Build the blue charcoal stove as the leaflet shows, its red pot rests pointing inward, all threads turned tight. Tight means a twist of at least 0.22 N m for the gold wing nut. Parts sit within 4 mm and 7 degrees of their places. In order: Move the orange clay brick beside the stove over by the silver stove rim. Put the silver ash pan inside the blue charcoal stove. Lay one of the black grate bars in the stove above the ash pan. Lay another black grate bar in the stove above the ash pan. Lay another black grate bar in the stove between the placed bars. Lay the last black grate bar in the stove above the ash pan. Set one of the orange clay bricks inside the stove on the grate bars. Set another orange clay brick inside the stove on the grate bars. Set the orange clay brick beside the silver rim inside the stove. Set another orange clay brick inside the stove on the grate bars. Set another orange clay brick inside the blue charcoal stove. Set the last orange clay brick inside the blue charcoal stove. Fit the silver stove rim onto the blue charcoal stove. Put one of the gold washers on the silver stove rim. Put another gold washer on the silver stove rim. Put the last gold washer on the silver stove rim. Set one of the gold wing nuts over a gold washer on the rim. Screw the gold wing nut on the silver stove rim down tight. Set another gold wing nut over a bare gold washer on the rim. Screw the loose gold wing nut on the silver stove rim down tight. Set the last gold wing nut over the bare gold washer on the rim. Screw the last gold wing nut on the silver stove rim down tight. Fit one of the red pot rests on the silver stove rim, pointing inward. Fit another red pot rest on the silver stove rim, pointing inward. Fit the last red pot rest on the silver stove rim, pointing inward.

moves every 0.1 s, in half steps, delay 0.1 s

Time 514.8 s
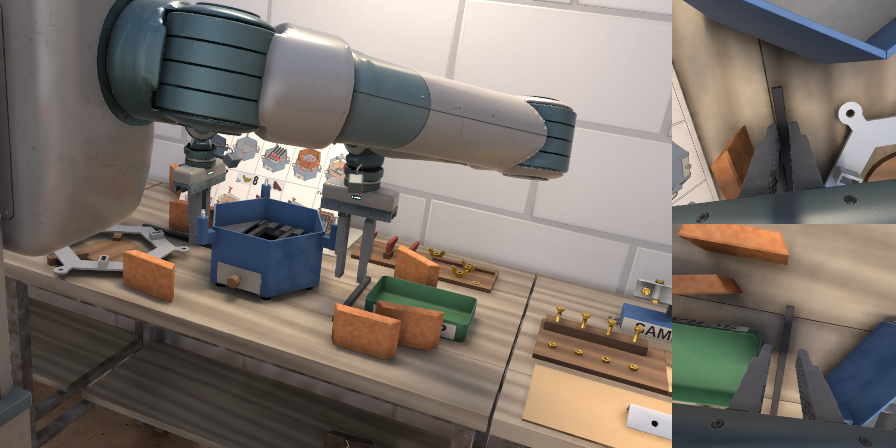C521 R520635532500600500406500533030e568547464 L439650591500600500461500408011e366546566

R498510499 L499484498
R497530497502500499500 L499460498
R495552497 L505424496502492499500
R495570497 L514388492502482499500
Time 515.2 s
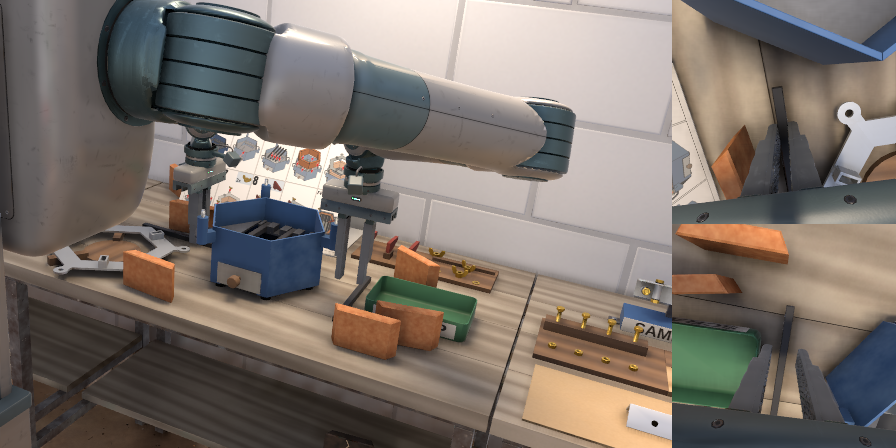C521 R520636532500600500406500533030e567548464 L439648591500600500461500408011e365545566

R497570497e486534510 L527360484500468500500
R497562497 L540342479500454500500
R499542498 L549350474498444501500
L556376470498438501500e541432499
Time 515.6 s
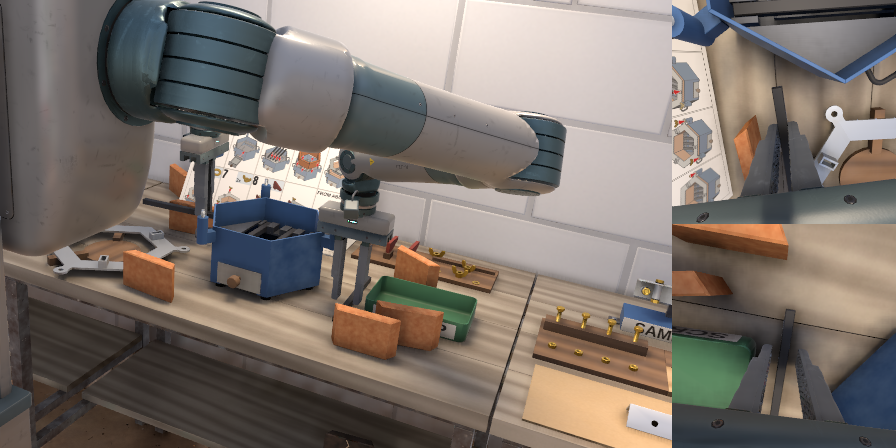C521 R520647532500600500406500533030e566553465 L443630590501600501474501403011e364534567

L560414469498430501500e555452497
L569450464500420500500e569470495
L578476460501410502500e583484492
L584490458501402502500
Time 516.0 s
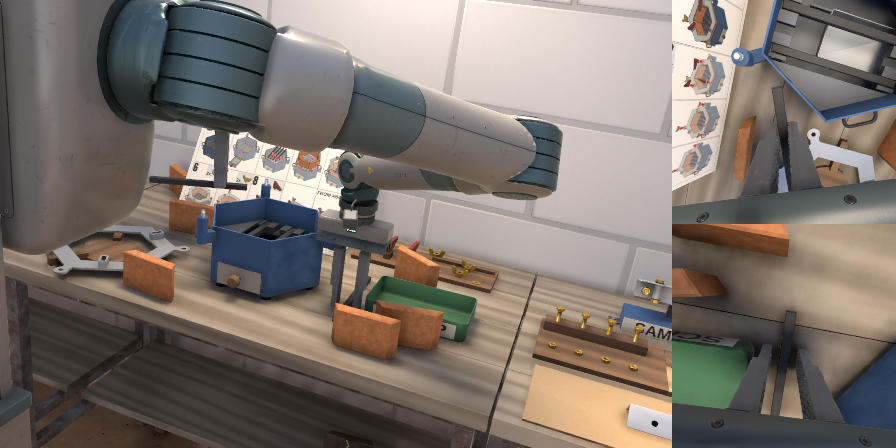C521 R520650532500600500406500533030e565555465 L454613584501600500516500401011e374524566

L586494457500400500500
L587496455500400500500
L584496458502402499500
L577500458500408500500
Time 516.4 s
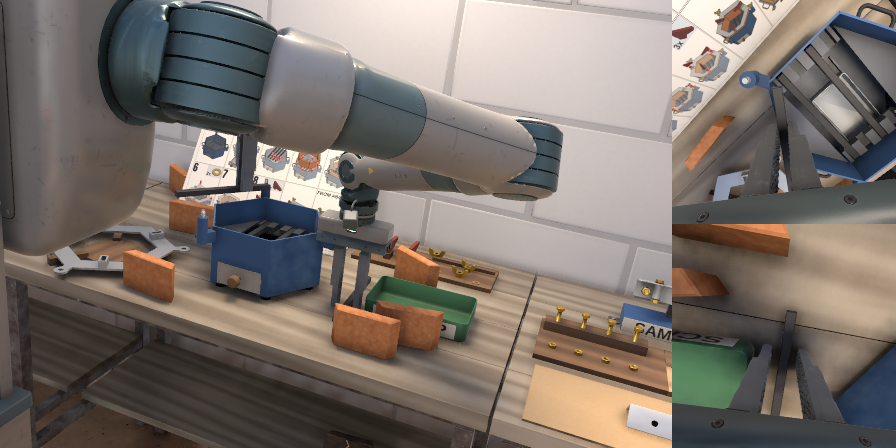C521 R520650532500600500406500533030e565555465 L466613579500600500559500419011e384523565

L565504465500420500500
L550512472500438500500
R498498499 L532514481500458500500
hold
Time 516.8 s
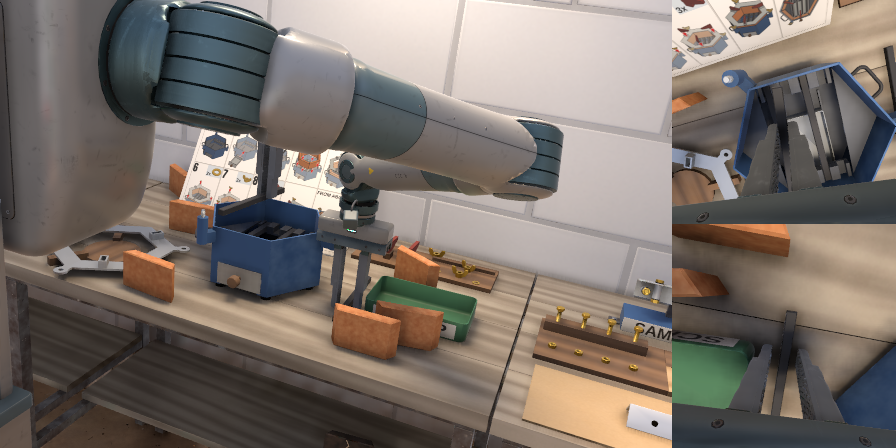C521 R520650532500600500406500533030e565555465 L477614573500600500589500454011e395524562

hold
hold
hold
hold
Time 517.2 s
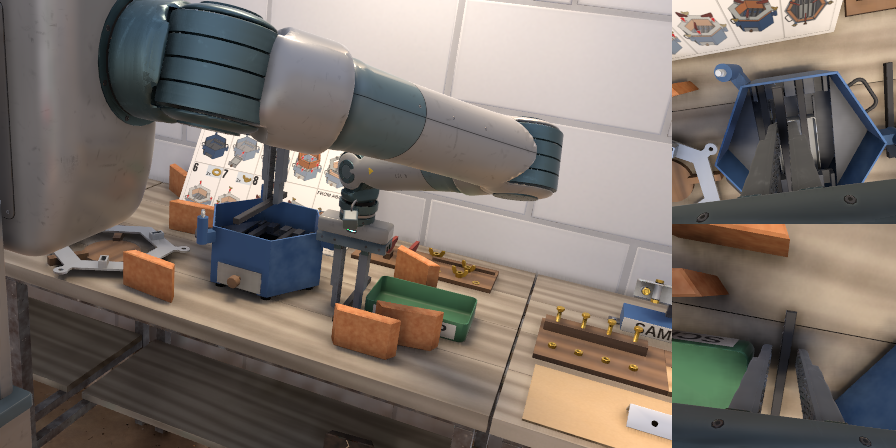C521 R520650532500600500406500533030e565555465 L479615572500600500593500463011e397525561

L497504497498500501500
L496512493
L494526493496500501500
L495538495
L495556497
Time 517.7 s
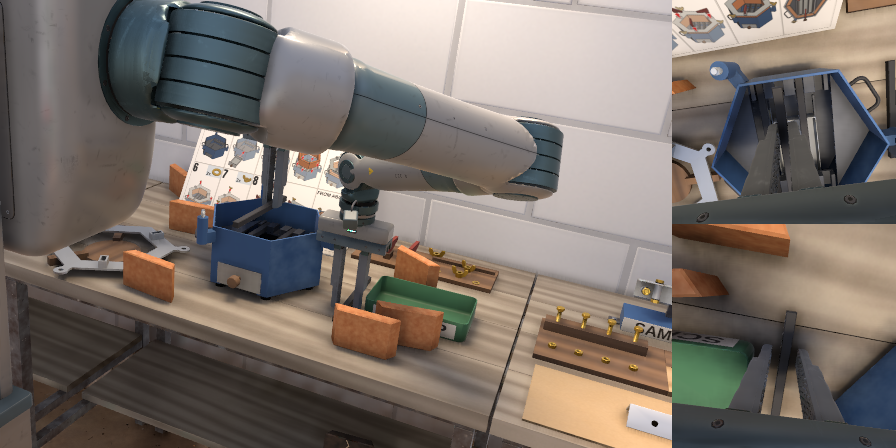C521 R520650532500600500406500533030e565555465 L479618571499600499593500463011e398526561

L498568499
L498568499
L498556501
L498542501503500497500
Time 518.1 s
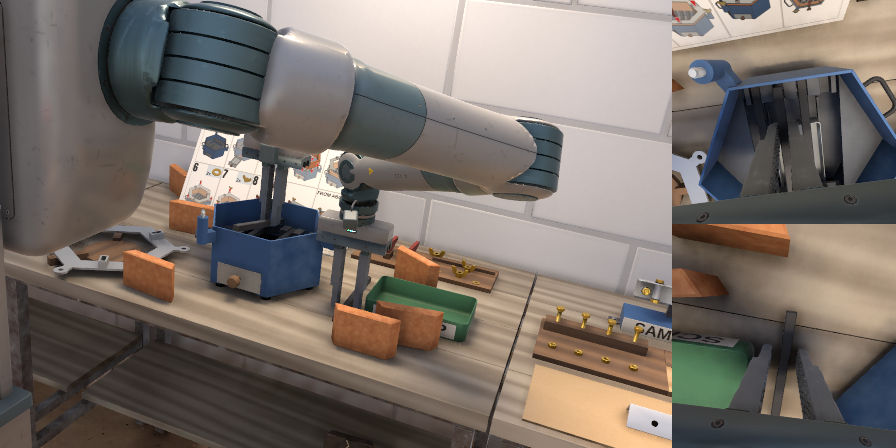C521 R520650532500600500406500533030e565555465 L479629571499600498593500463012e399534560

L497530497
L497520497
L495516497
L495516497
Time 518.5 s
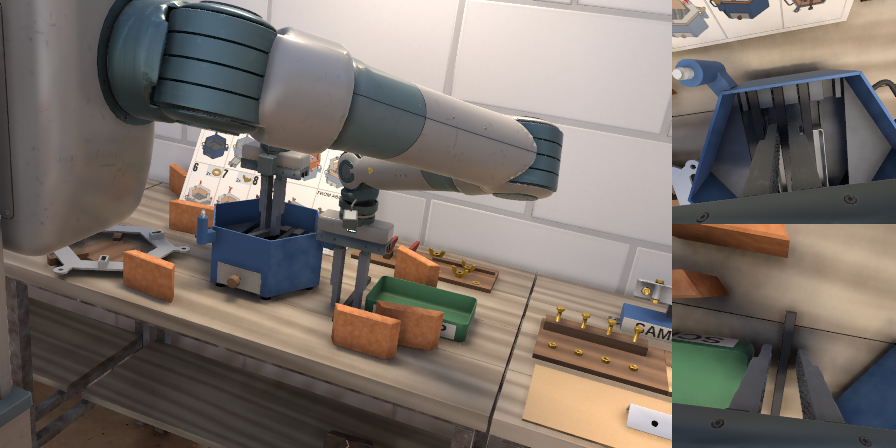C521 R520650532500600501406500533030e565555465 L479632571500600500593500463011e399536560

hold
hold
hold
hold
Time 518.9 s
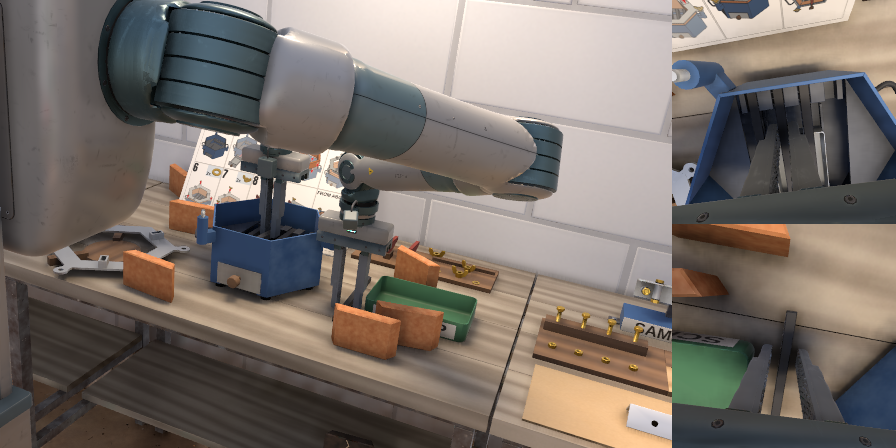C521 R520650532500600500406500533030e565555465 L479634572500600500593500463011e399537560

hold
R498498499500500500470 L495504495498500501510
L495504495498500501505
hold
hold
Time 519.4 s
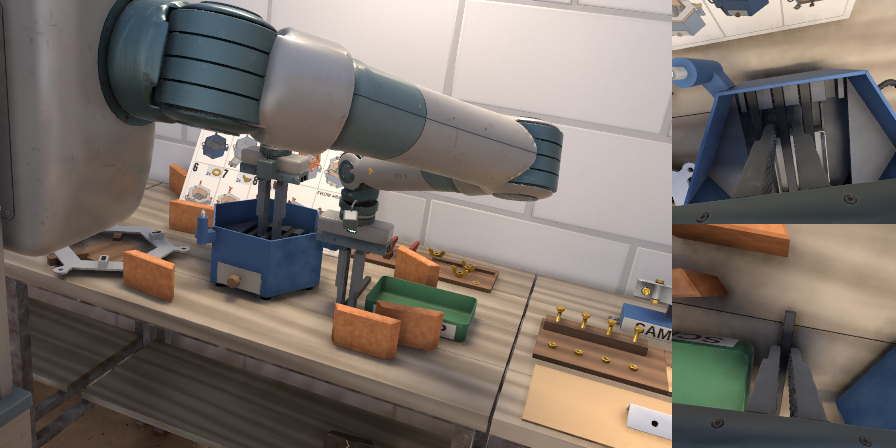C521 R520650532500600500406500533011e565555465 L479634571500600500593500462016e399537560

R498494499 L497492497
R498476499 L497472497
R498450499 L491446498
R496412501e504480501 L472410504e472440512
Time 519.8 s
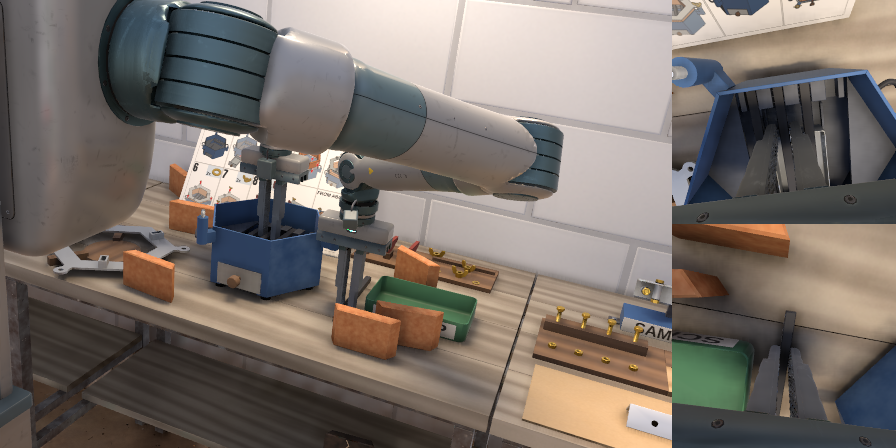C521 R520650532500600500406500533011e565554465 L479634571500600499593500463016e399537560

R492380500e513442501 L444388507
R483354505e510428507 L408390511
R477342508e506416515 L373410514
R470342510e500420521 L346438520
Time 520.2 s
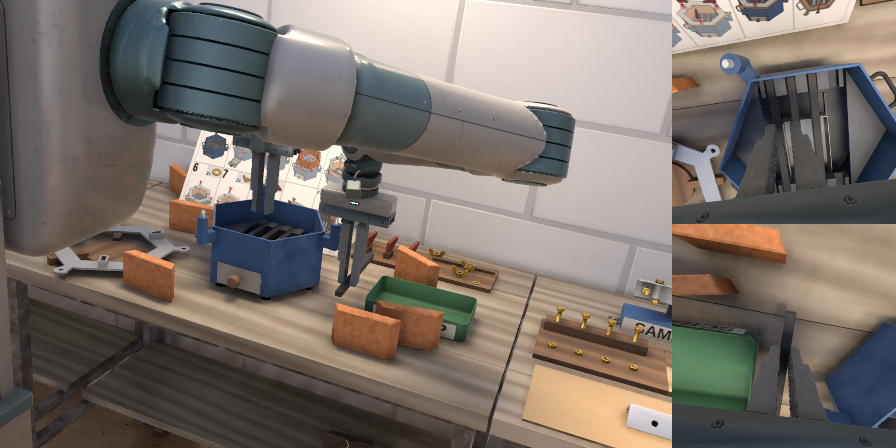C521 R519634532500600500406500533011e567547464 L473619572500600500593500463016e391526563

R464350512500502500500e494426524 L328458523
R450376516 L322472523
R434410523500502500500 L318476524501500502500
R405456533500504500500 L323480520
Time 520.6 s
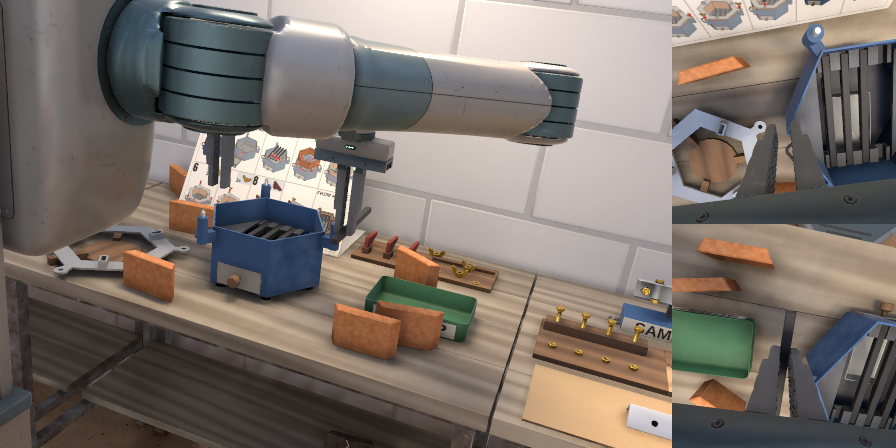C521 R514611534500600501406500534011e567535468 L448611576501600500593499463016e366518566

R383492543 L333480519
R374524547500504500500 L364484517
R378542546500504500500 L396488512
R402548536 L437492505
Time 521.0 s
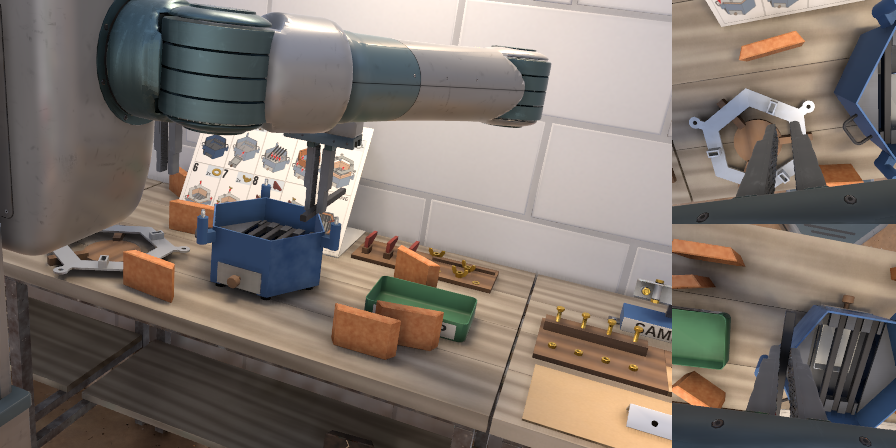C521 R498607540500600500407500536011e559534480 L422608580500600500593500463016e341517564

R432546525
R462530513502502501500 L489496499
hold
hold
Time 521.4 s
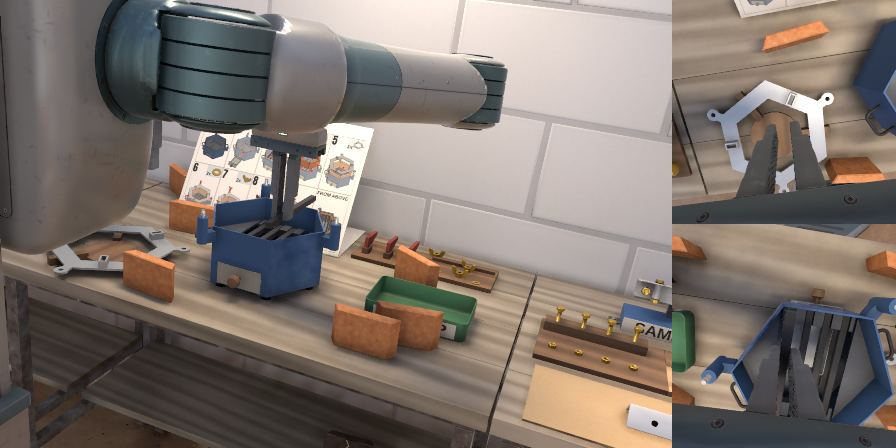C521 R485615546500600499407500537011e549540490 L414607581500600500593500462016e334517562

hold
hold
hold
hold
hold
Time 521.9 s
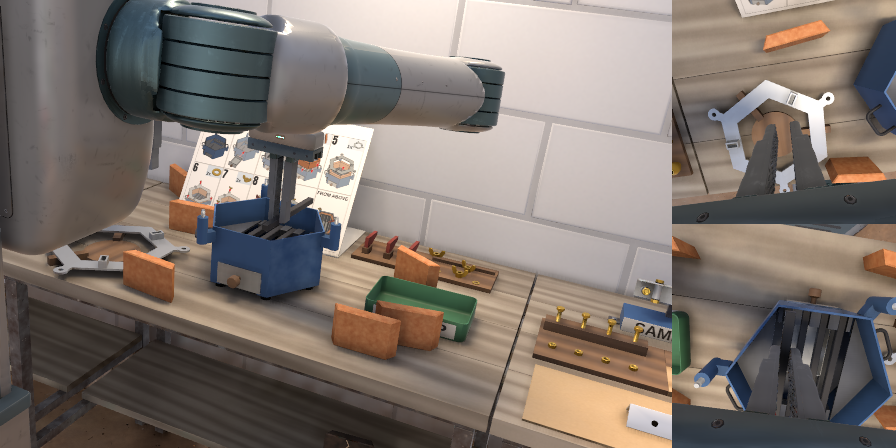C521 R485615546499600500407500537011e549540491 L414607581500600500593500463016e334516562

R501498498
L503498495
R503498497
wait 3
R499496498
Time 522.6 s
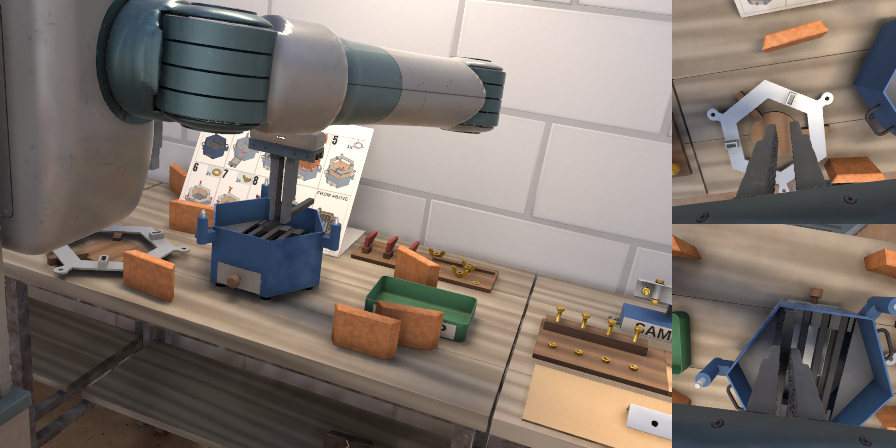C521 R485615546499600500407500537011e550540490 L415607581500600500593500463016e334516562

hold
R499500498
R498510499501500498500e495498505
R497522497e491508507 Le506496500
R498534499e491514507
R499548496
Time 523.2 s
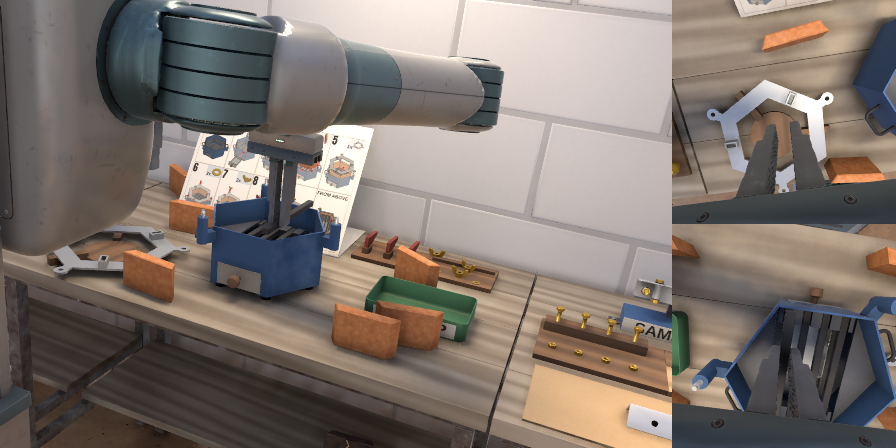C521 R485618546500600500407500537011e549540491 L415607581500600500593500463016e335516562

R499562498 L499498498
R501566498
R501558498
R499540498
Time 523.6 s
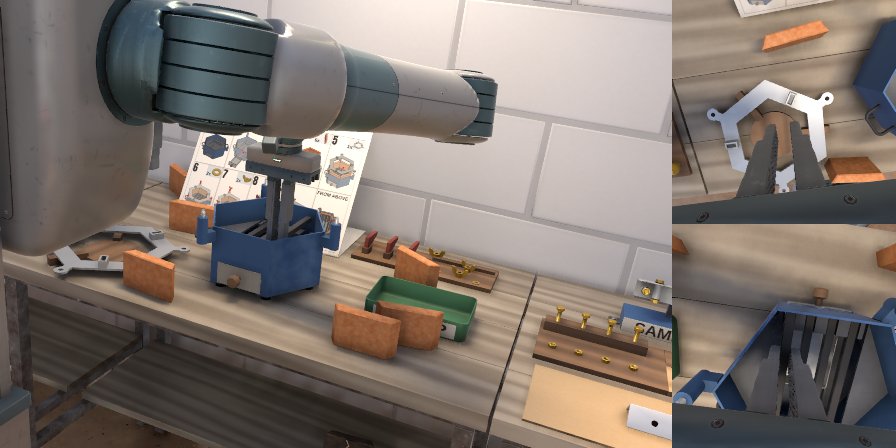C521 R485627546500600500407501537011e548545491 L414607581500600500593500463016e335516562

R499524498
R499514498
R499510498
R499512498
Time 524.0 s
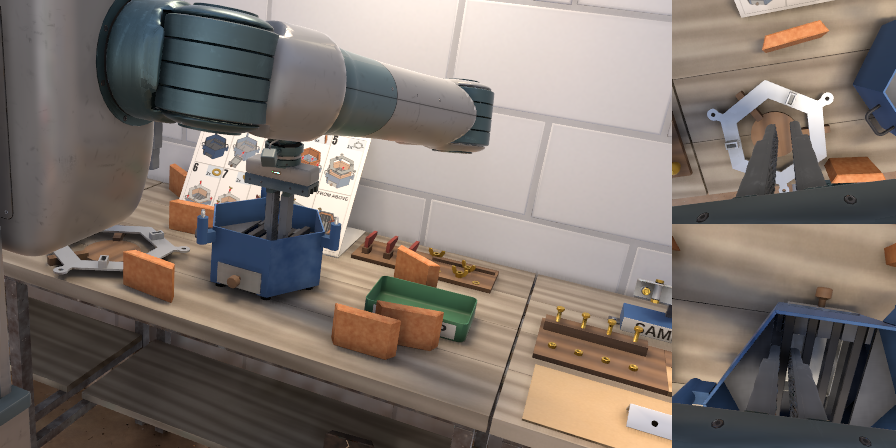C521 R485632546500600500407500537012e547548491 L414607581500600500593500463016e335516562

R499514498
R499514498
hold
hold
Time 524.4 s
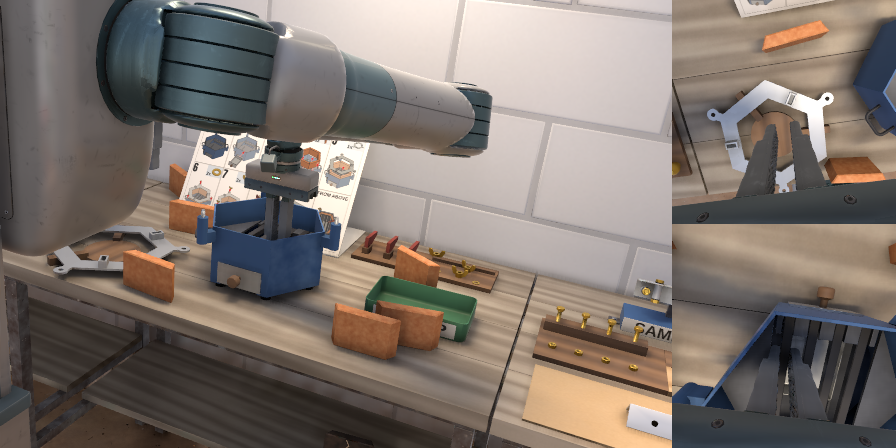C521 R485634546501600500407500537011e547549491 L414607581500600500593500463016e335516562

hold
hold
R499500498500500500510 L499498498500500500524
R499500498500500500503
hold
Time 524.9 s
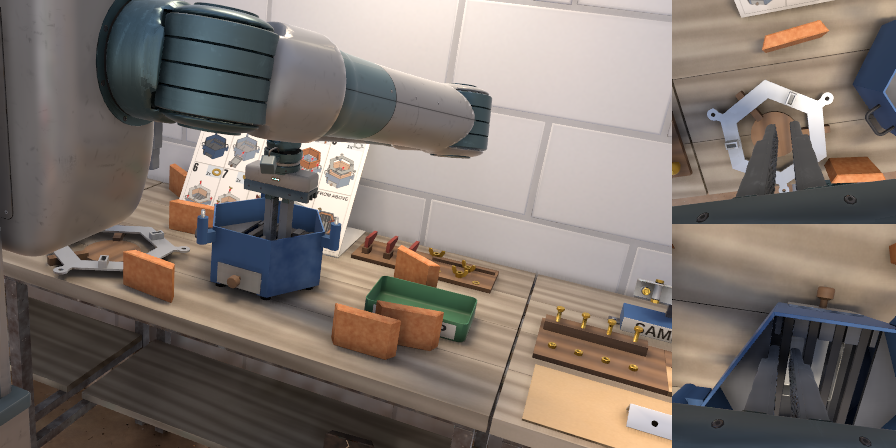C521 R484634546500600501407500537019e547550491 L414607581500600500593500463025e335516562

hold
R501486498 L505500495500506500500
R499460498 L508504492500518500500
R503424497500504500500 L515512487500536500500
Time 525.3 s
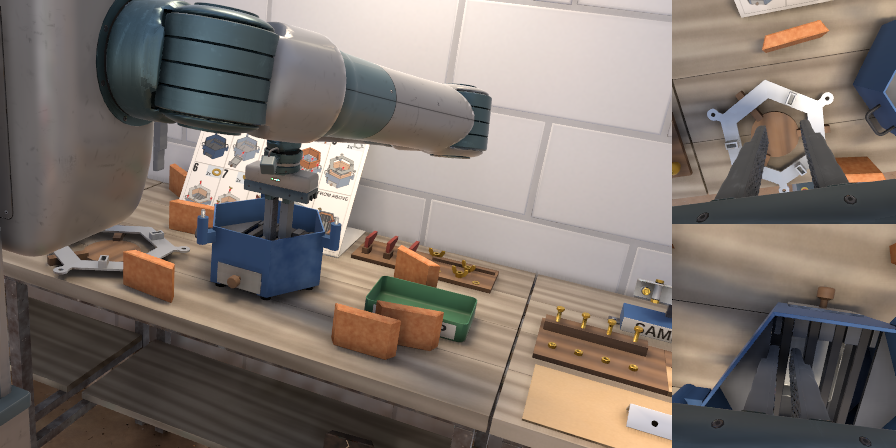C521 R484635546500600500407500537014e547550491 L414607581500600500593500462040e335516562

R509390495500508500500 L524520481502558499500
R523380492500520500500 L531528477502576499500
R537392485500534500500 L536532473500588500500
R557414480500552500500 L538536471500594500500e541522512
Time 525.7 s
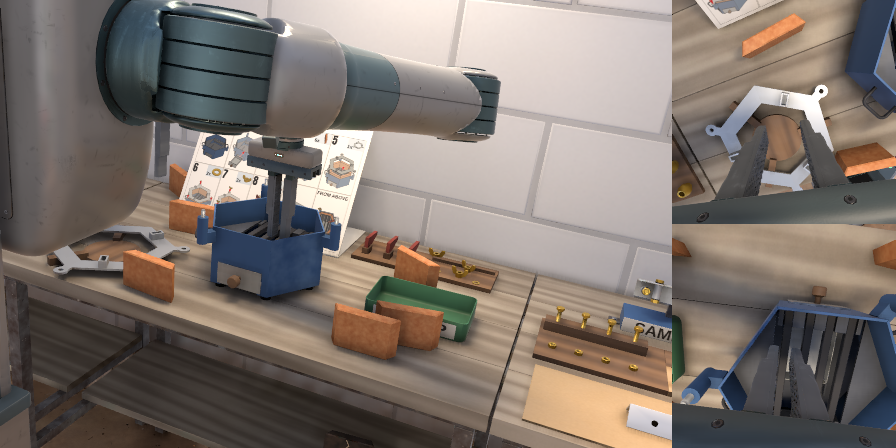C521 R486621546501600501409500541014e549542490 L417610579500600500580500440040e337518563

R580434474498570501500 L539536470500596500500e543522511
R596446471498586501500 L539536470500598500500e544520510
R605454469500594500500 L539538470500598500500e546522510
R607468468500598500500 L539536470500596500500
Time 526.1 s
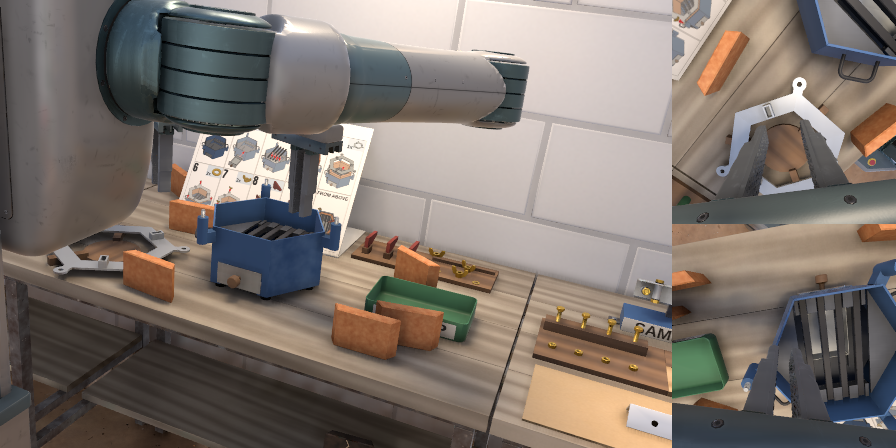C521 R498608542500600500432500573014e559535480 L424617574499600500534500406040e345522565

R609488466500600500500 L538534471499592498500
R609510466500600500500 L530528475500580500500
R609530466500600500500 L524524481500562500500
R609542466500600500500e540518427 L515514487500542500500
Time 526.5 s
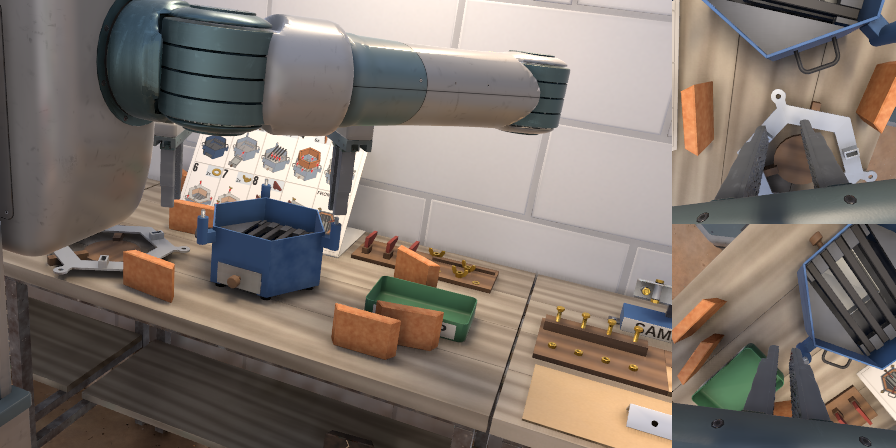C521 R513606538500600500472500596014e566534471 L429622571500600500491500400040e350524566

R609550468500600500500
R609550468500600500500 L503502495
R607552468500598500500
R603550467500594500500
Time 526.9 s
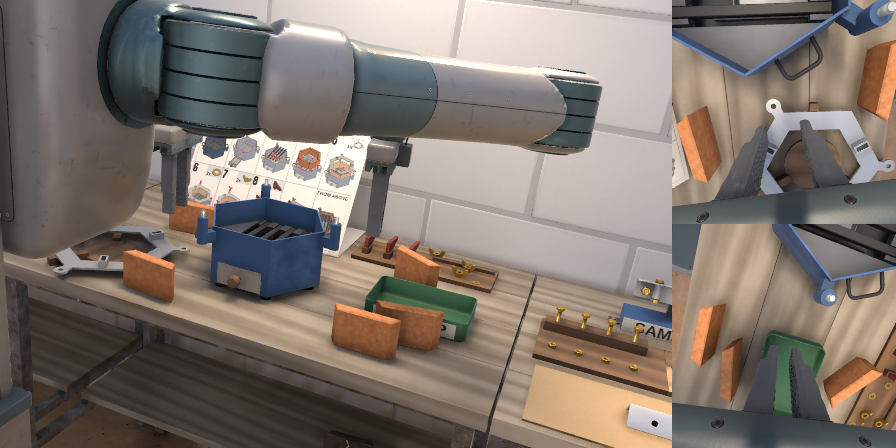C521 R530613533500600500526500597014e572537458 L431624569499600500473500404040e352526566

R595546469499588498500
R582540475499576498500
R561530481501558498500
R542518486502538499500
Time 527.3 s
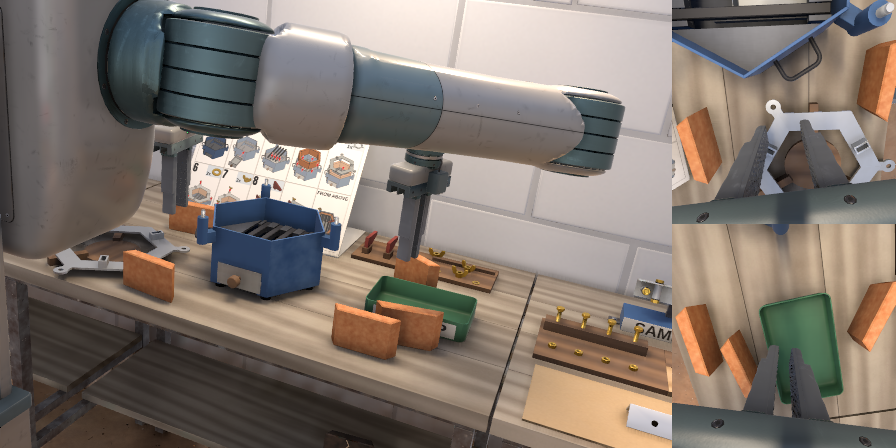C521 R546621528499600500568501573014e575541449 L432624569500600500473500404040e352526566

R521508492502522499500
R509502495500510500500
hold
R498498499
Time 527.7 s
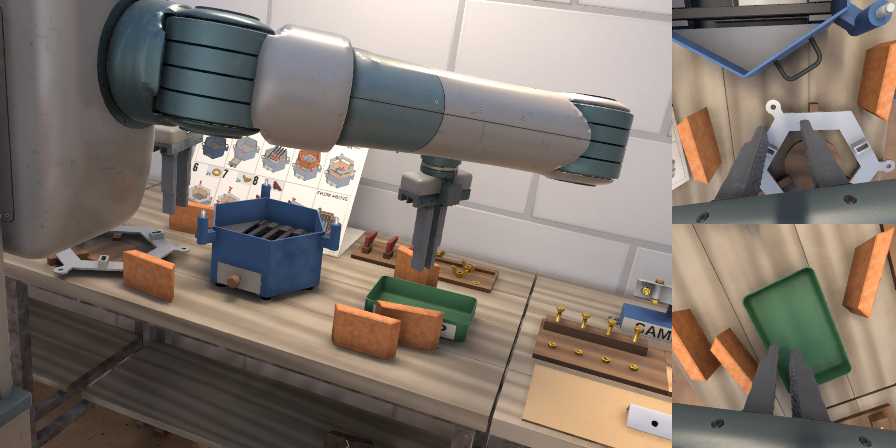C521 R551624526500600500580500560014e576542445 L431624569500600500473500404040e352526566

hold
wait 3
R496496499 L496498499
hold
hold
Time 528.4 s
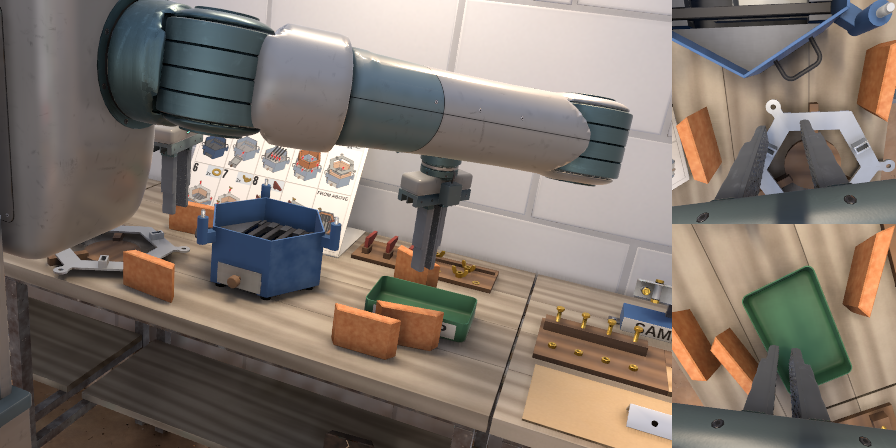C521 R551624526500600500580500560014e576542446 L431624569500600500473500404040e352526566

hold
hold
hold
B506502500
B517504501
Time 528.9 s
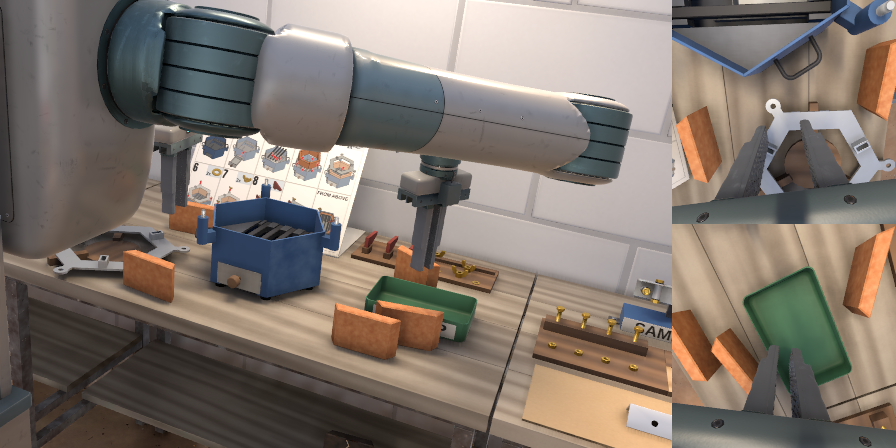C521 R551624526500600500580500560014e576542446 L431624569500600500473500404040e352526566

R497500503 B529507501
B539510501
B545512501
B548513501
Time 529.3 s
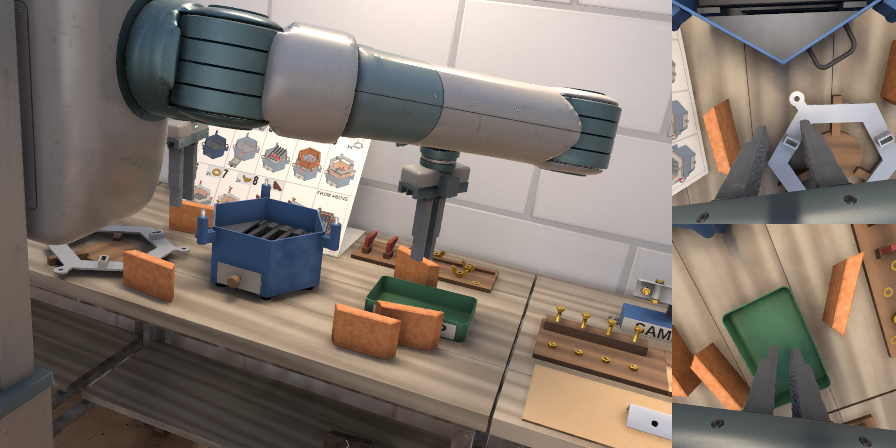C521 R552624540500600500580500560014e577542458 L433624583499600500473500404040e353526577

B546512501
B541511501
B533508501
B523506501
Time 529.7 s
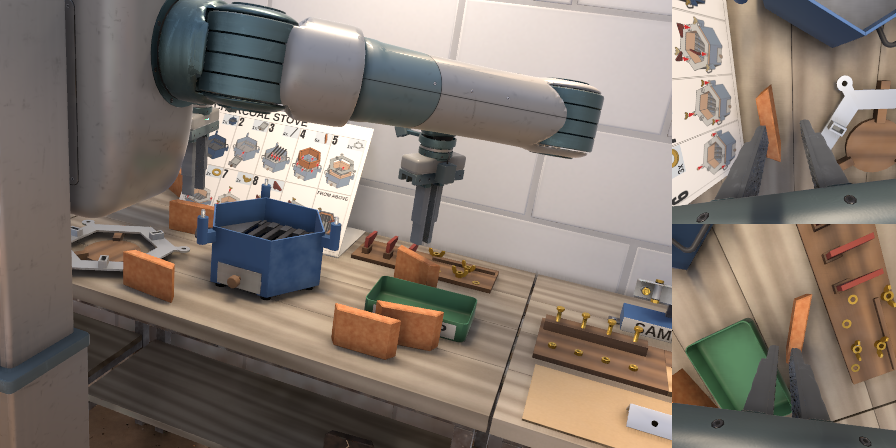C521 R554624560500600500579501561014e580542477 L434624602500600500474500404040e355526597

B511503501
hold
hold
hold
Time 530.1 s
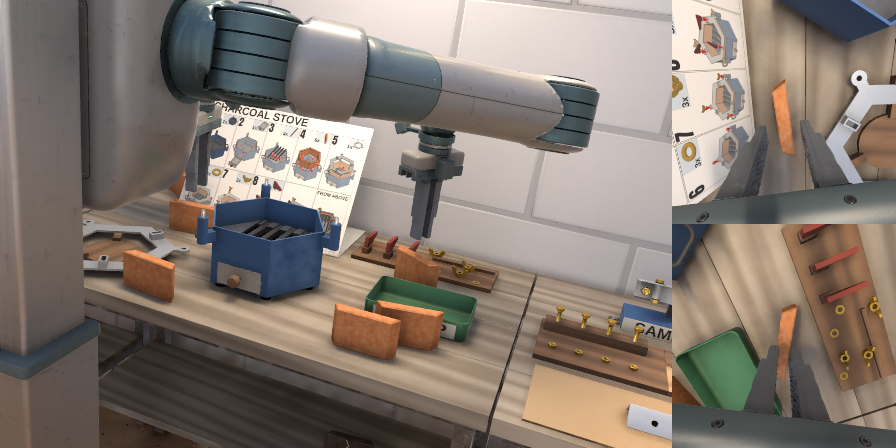C521 R554623564500600500579500561014e580542484 L434623606500600500474500404040e355526603

hold
hold
hold
hold
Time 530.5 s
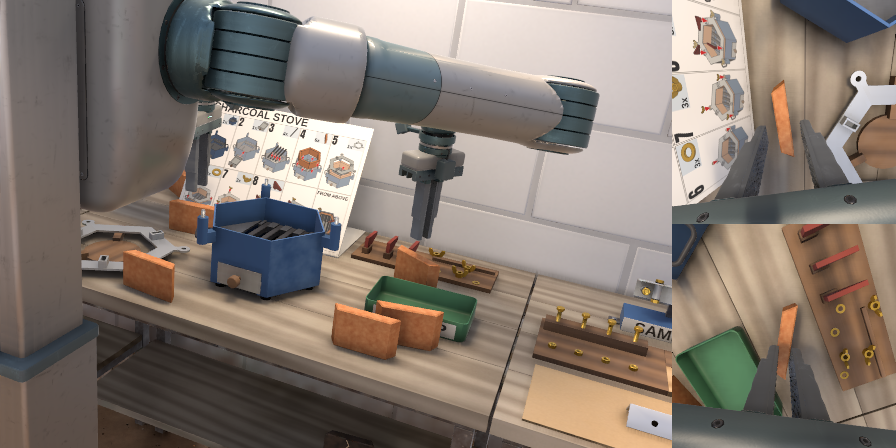C521 R555624565500600500579501561014e580542484 L435624606499600500474500404040e355526603

hold
hold
hold
hold
